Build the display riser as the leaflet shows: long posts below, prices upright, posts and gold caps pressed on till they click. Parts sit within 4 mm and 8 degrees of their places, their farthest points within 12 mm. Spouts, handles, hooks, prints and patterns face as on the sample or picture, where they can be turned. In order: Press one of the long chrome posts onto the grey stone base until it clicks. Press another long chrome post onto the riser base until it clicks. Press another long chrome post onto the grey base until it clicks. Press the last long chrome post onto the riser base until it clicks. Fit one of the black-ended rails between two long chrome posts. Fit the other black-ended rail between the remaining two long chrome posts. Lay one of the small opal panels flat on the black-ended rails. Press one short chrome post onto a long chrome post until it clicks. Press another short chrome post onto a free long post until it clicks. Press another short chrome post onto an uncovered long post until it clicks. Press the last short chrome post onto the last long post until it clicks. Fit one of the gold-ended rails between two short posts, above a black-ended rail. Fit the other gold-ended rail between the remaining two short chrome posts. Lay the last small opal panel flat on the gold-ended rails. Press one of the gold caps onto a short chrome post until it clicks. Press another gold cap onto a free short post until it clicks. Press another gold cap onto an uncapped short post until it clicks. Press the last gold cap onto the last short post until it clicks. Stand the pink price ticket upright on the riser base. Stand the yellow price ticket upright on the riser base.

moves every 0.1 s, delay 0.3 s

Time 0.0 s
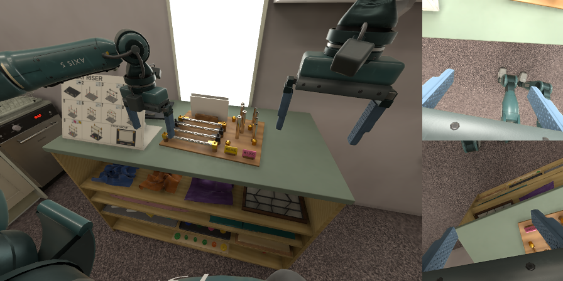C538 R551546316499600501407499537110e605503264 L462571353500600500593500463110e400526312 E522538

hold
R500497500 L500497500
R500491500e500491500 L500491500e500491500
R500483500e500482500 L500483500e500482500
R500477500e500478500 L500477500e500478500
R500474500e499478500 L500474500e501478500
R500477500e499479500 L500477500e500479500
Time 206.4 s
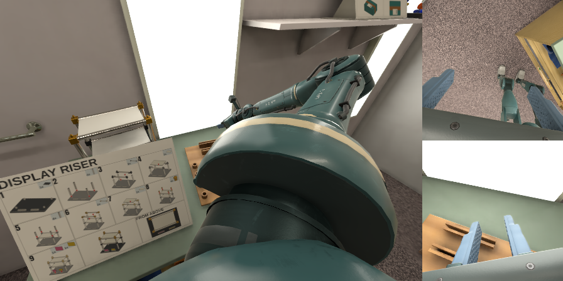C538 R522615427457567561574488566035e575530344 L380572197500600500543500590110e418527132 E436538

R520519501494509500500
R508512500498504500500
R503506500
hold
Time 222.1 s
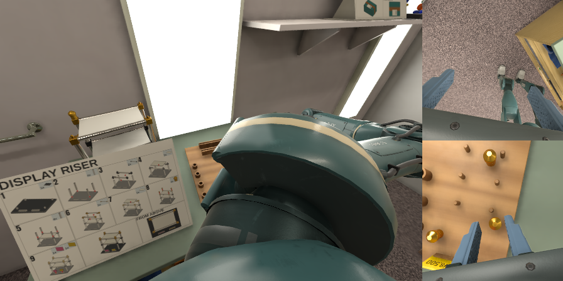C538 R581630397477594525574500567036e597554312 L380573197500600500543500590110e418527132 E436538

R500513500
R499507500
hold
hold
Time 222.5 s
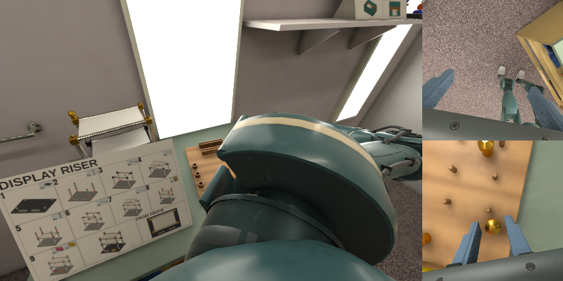C538 R582639397477594526574500567036e595558314 L380573197500600500543500590110e418527132 E436538

R500500499499500500464
hold
hold
hold
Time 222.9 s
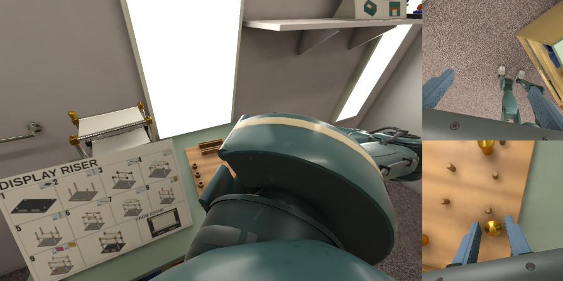C538 R581639397477594525574500567030e595558314 L380573197500600500543500590110e418527132 E436538

hold
hold
R501495500
R501489501
R500479501e504490494
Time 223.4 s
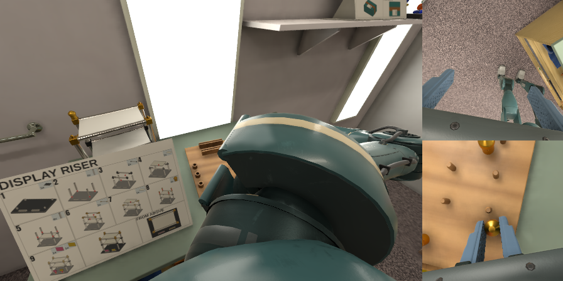C538 R581639397477594525574500567021e595558314 L380573197500600500543500590110e418527132 E436538

R498469500e505487494
R491463498e506480491
R481463496e505480493
R466469492500499500500
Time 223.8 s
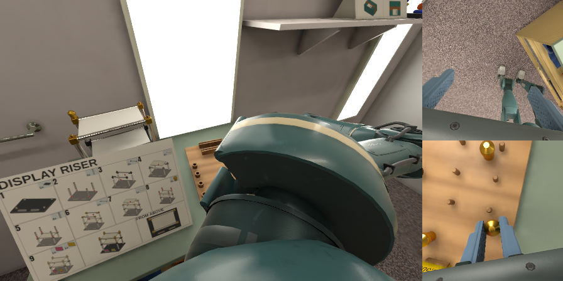C538 R581628397478594525574500567021e597553312 L380572197500600500543500590110e418527132 E436538

R454475489
R446480486500499501500
R442482485500498501500e498487505
R440483485e496489510
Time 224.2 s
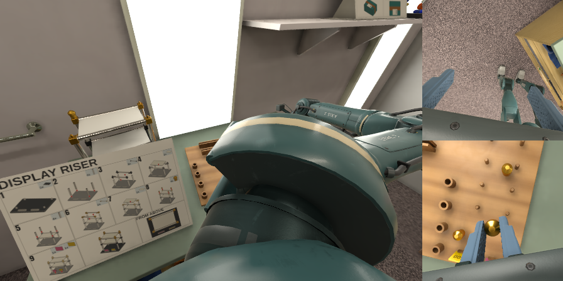C538 R568616394478594525574500567021e598544310 L380572197500600500543500590110e418527132 E436538

R440483485499498500500e495491514
R441483485499498501500e493493518
R441483486500498501500e490495523
R441483485e487497527
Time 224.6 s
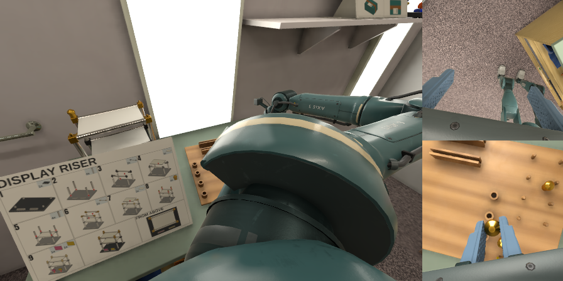C538 R542607387477594524572500569021e597538314 L380571197500600500543500590110e418527132 E436538

R441483485499499500500e484499531
R441484485499498500500e479503535
R441483485
R441483485500499501500
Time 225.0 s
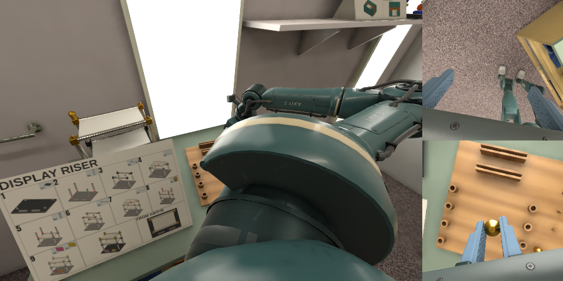C538 R513600379476594523570500571021e591537326 L380573197500600500543500590110e418527132 E436538

R441483485500498501500
R441483485499498500500
R441483485499498500500
R441483486
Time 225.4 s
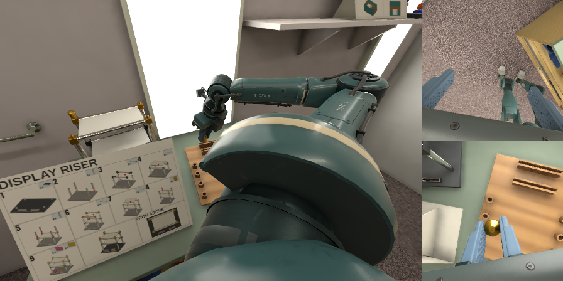C538 R487592372475594523568500573021e577538343 L380572197500600500543500590110e418527132 E436538

R441483485500498500500
R441483485
R441483485500498501500
R441483485e437499512
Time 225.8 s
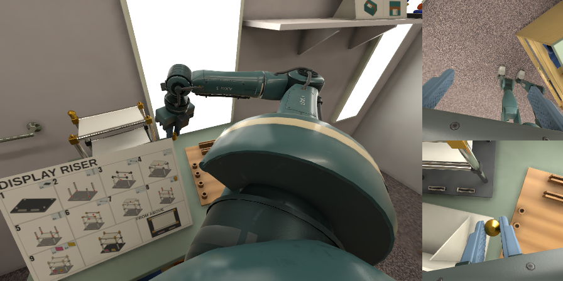C538 R464586367475595521567500574021e553542358 L380572197500600500543500590110e418527132 E436538

R441483485500498500500e436495506
R441483485e437493500 Le500499501
R441483485501498501500
R441482485501498501500
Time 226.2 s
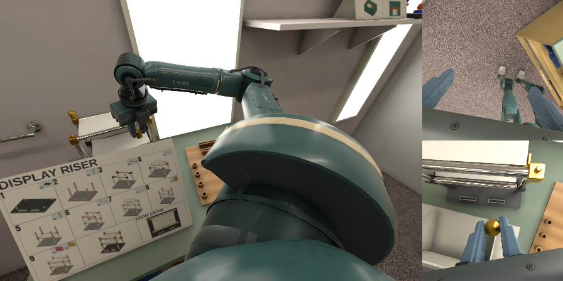C538 R438578360475595521565501576021e524542363 L380572197500600500543500590110e418527132 E436538

R443483485
R449488486500499501500
R458494489500498501500
R474499494
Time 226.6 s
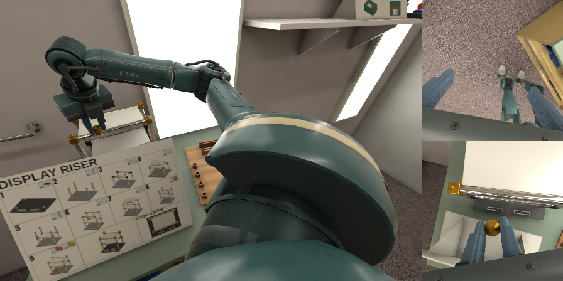C538 R413570353475595520563500577021e498538358 L380572197500600500543500590110e418526132 E436538

R487503498
hold
R499501500
hold
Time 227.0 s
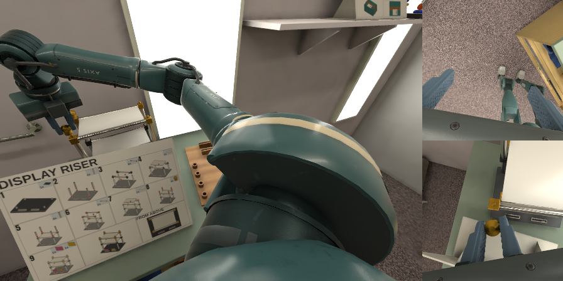C538 R400569350474594520562501578021e486537352 L380572197500600500543500590110e418526132 E436538

hold
R496502506
R492504512
R491506514
R491508513
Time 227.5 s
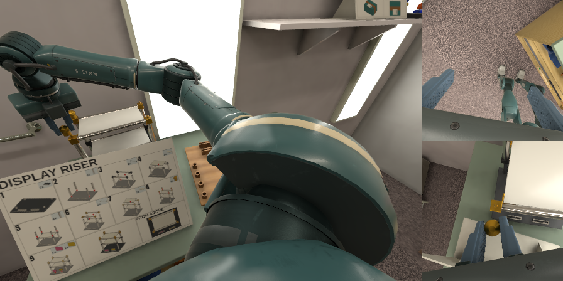C538 R399570351473594520562501578021e485537352 L380572197500600500543500590110e418526132 E436538

R495510508
R499511503
R500510501
R500509500
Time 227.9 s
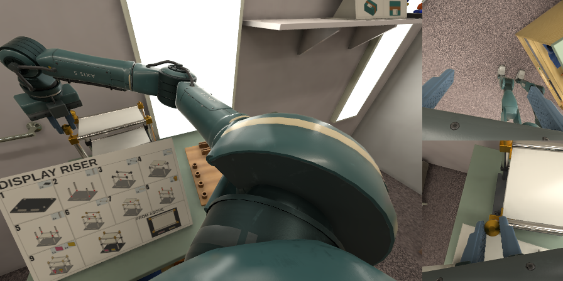C538 R395573355474595519562501578021e483538351 L380572197500600500543500590110e418526132 E436538

hold
hold
R500507500
R500511500
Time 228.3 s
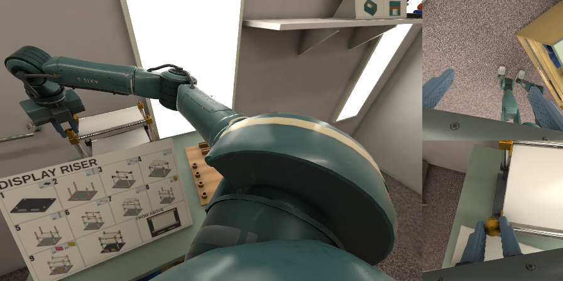C538 R395576356473594520562501578021e484540351 L380572197500600500543500590110e418526132 E436538

R500515500
R500519500
R500522501
R500524501
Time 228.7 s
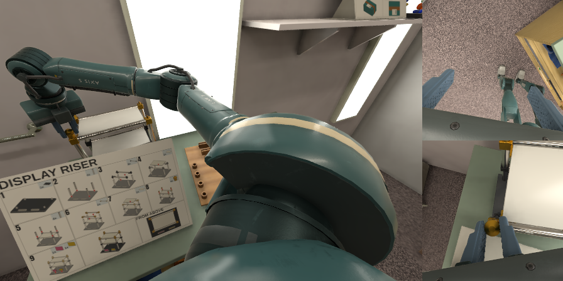C538 R395576356472594520562502578021e484540352 L380572197500600500543500590110e417526132 E436538

hold
hold
R500513501
R500503501
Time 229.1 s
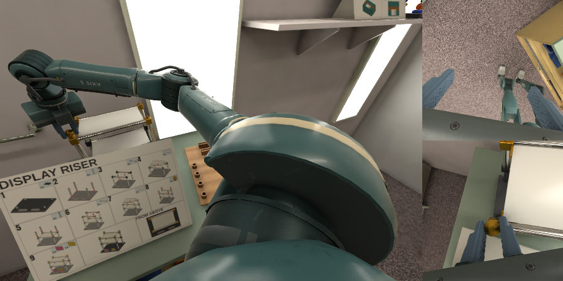C538 R394577356470593521562502578021e484541352 L380572197499600500543500590110e417527133 E436538

R500501501
R500500500500500498514
hold
R500500500
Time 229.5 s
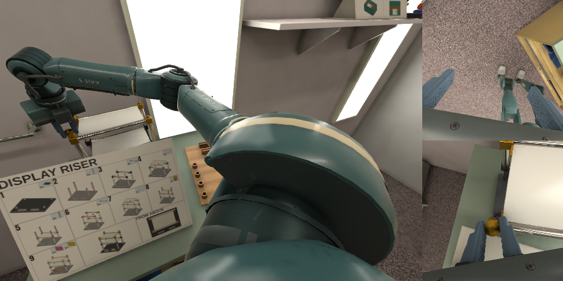C538 R395576356473594519562502578021e484540351 L380572197500600500543500590110e418526132 E436538

hold
hold
hold
R500494500
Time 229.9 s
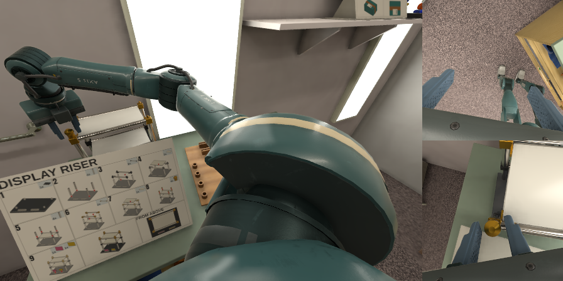C538 R395576356474594520562501578035e483540351 L380572197500600500543500590110e418526132 E436538

R501488500
R505481502500501500500
R512478505500503500500
R525486510501505501500
R538499515501508501500
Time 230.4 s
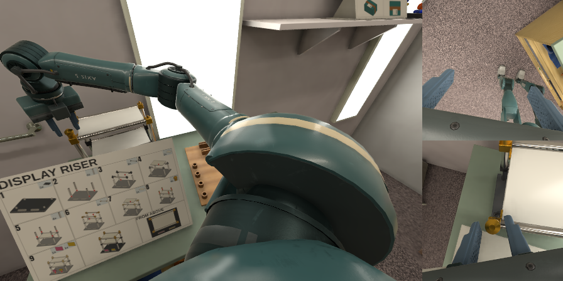C538 R396572356474594520563501578035e484537351 L380572197500600500543500590110e418526132 E436538

R549510520501510500500
R555517521501511500500
R557520522502511500500
R557520522502512500500
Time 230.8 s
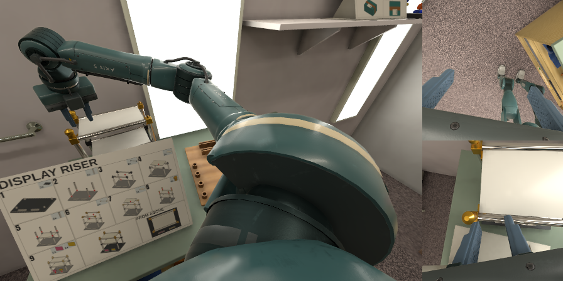C538 R411570362475594525571500570035e497538358 L380572197500600500543500590110e418526132 E436538

R557520522501512500500
R556520522501512500500
R557520522502512500500
R557520522502511500500
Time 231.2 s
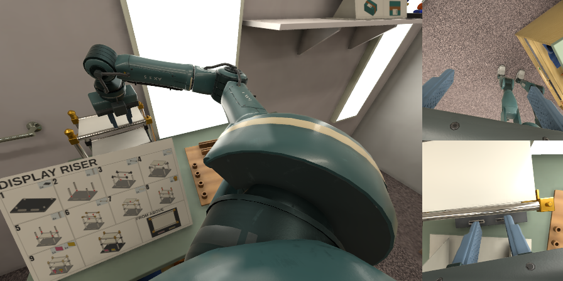C538 R437578372479593531582499557035e522542363 L380572197500600500543500590110e418526132 E436538

R557520522501511499500
R557520522501512500500
R557520522502512500500
R557520521502512500500
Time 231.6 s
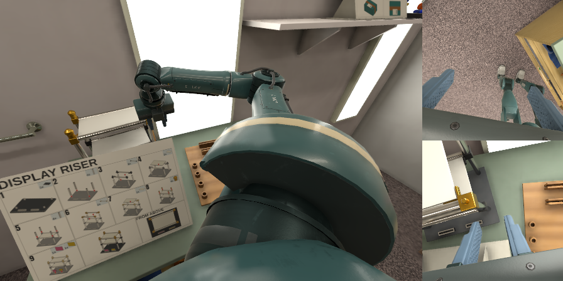C538 R462587382485592537591498541035e545543360 L380572197500600500543500590110e418526132 E436538

R557519521502512500500e540494480
R557519522502511500500e536496478
R556519522502511500500
R557520522501512500500
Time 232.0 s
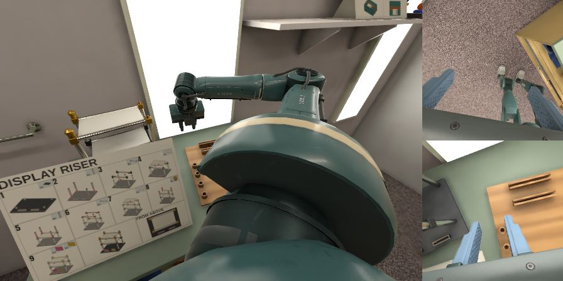C538 R487596392492591542597498524035e565540352 L380572197500600500543500590110e418526132 E436538

R557520522501512500500
R557519521502512500500
R558519521502512500500e517497483
R558519521502511501500e514499485
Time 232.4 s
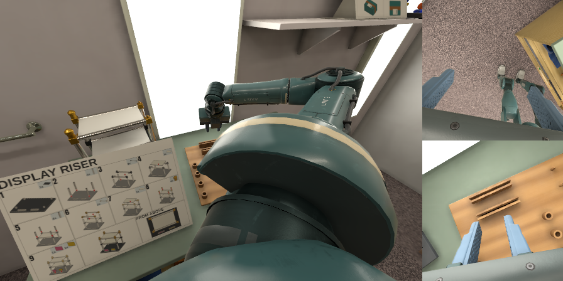C538 R512604402499590544600498507035e577537343 L380572197500600500543500590110e418526132 E436538

R557519521502511501500e510499489
R557519521502512500500e507500492
R556520521502512500500e503503497
R555520520502511500500
